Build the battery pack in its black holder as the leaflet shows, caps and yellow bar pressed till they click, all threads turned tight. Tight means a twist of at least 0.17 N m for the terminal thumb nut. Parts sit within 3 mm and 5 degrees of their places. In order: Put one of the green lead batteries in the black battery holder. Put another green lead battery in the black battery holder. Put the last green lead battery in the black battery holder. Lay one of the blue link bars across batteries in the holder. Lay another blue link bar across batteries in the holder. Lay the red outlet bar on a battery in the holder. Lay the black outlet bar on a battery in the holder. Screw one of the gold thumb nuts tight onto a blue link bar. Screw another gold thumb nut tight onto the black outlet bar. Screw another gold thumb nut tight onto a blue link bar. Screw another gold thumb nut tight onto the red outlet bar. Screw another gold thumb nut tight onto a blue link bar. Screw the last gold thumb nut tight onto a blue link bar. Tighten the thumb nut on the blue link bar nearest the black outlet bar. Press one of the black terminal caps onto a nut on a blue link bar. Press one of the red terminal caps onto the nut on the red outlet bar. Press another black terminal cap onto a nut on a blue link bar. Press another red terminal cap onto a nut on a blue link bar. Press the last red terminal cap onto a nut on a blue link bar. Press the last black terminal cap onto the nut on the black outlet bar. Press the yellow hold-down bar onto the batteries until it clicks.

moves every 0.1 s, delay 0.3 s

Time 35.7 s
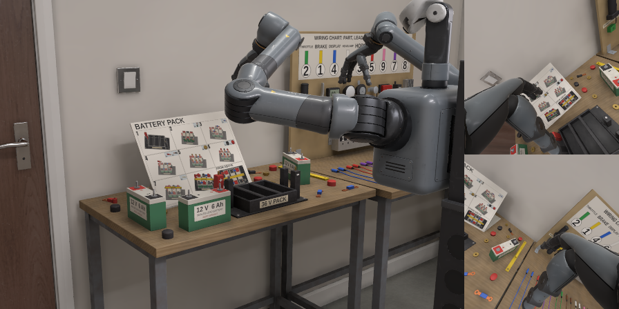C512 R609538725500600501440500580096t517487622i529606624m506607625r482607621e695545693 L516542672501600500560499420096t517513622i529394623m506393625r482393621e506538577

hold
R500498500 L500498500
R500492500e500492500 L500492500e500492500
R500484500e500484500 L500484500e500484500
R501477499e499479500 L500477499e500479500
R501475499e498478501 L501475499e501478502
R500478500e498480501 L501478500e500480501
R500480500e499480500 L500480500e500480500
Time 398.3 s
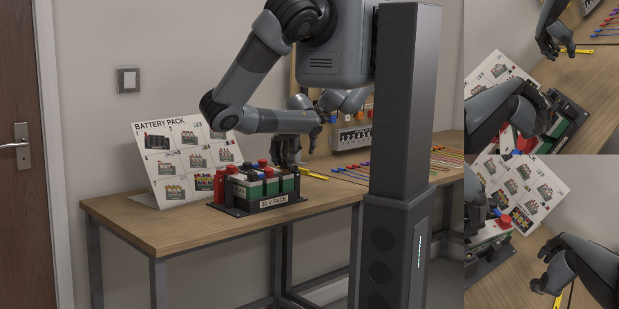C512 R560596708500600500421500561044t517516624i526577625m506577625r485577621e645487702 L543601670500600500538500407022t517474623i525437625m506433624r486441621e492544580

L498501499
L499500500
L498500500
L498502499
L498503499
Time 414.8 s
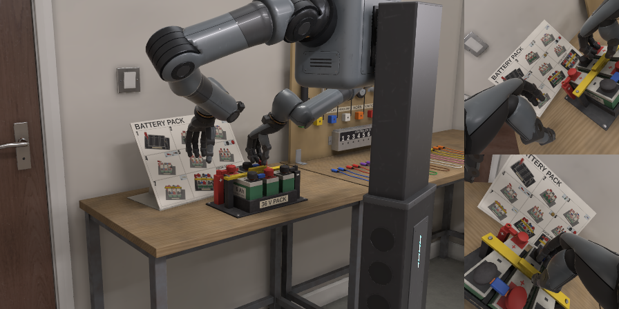C512 R521595673500600500433500575030t517524624i526571625m506570624r485569621e612529703 L479586633500600500538500407060t516492624i527415625m506415624r484415621e469508528

R534494551
R531495548
R527496542
R523499536
R519503529
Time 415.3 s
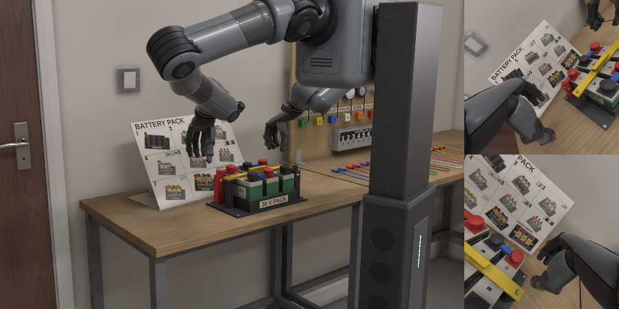C512 R538591700500600500433500574034t517522624i526572625m506572624r485572621e630504709 L479586633500600500538500407060t516492624i527415625m506415624r484415621e469508528

R514504521
R508503512
hold
hold
hold
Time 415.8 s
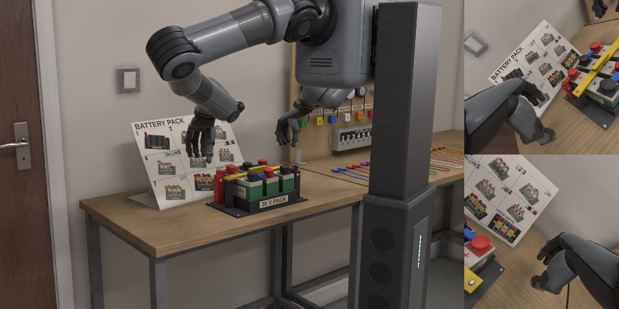C512 R548591716500600500433500574034t517522624i526572625m506572624r485572621e638490707 L479586633500600500538500407060t516492624i527415625m506415624r484415621e469508528

hold
hold
hold
hold
hold
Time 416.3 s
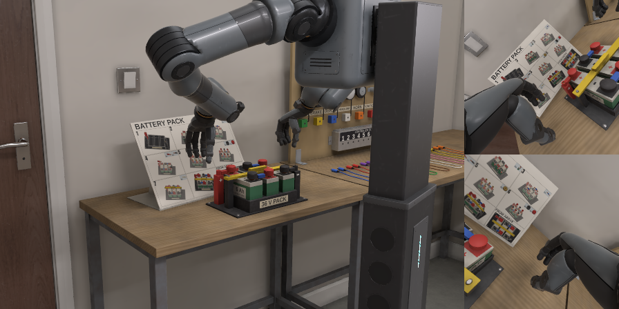C512 R549591716500600500433500574034t517522624i526572625m506572624r485572621e638490707 L479586633500600500538500407060t516492624i527415625m506415624r484415621e469508528

hold
hold
hold
hold
hold
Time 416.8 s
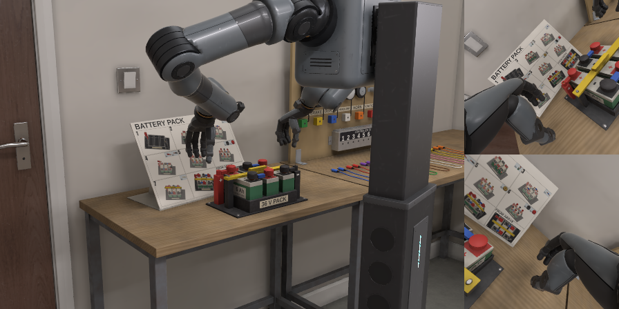C512 R548591716500600500433500574034t517522624i526572625m506572624r485572621e638490707 L479586633500600500538500407060t516492624i527415625m506415624r484415621e469508528

done
